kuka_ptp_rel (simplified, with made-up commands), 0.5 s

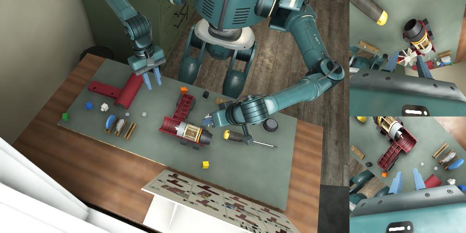R joints 115 45 -111 105 -71 66 1, 474 -146 172, 13 27 -95, 81 -58 -5, 28. L joints 83 31 -78 74 -68 86 -96, 513 89 129, -22 -47 -85, 69 -70 21, 47. Torso joints 346. Base. Camera 973 99 839, -51 -16 -85, -36 93 3

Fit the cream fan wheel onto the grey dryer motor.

R: PTP_REL {A1 -4.46, A2 -0.91, A3 6.03, A4 4.31, A5 -4.49, A6 -8.88, A7 -31.84}
L: PTP_REL {A1 -2.27, A2 0.30, A3 2.58, A4 2.94, A5 8.54, A6 -3.57, A7 2.20}
L: GRIP(43.5)
